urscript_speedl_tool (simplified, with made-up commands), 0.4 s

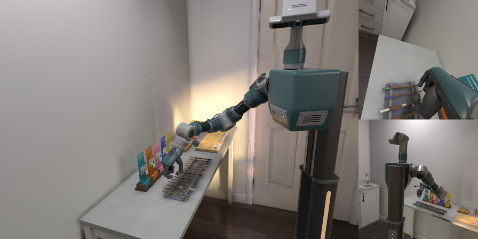R -50 533 940, 8 100 4, -84 9 -53, 9, tips 17 30 106, 18 64 108, 6 44 74, -10 40 66, -22 39 60. Base. Camera 625, -1 26 97, 100 5 0

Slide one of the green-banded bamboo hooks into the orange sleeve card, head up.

speedl(in_tool([0.021, 0.046, 0.103, 0.32, -0.24, -1.03]), a=5)
rq_move(232)
set_thumb([0.000, 0.000, 0.000])
set_index([0.000, 0.000, 0.000])
set_middle([0.000, 0.000, 0.000])
set_ring([0.000, 0.000, 0.000])
set_little([0.000, 0.000, 0.000])
set_base([0.000, 0.000, 0.000])
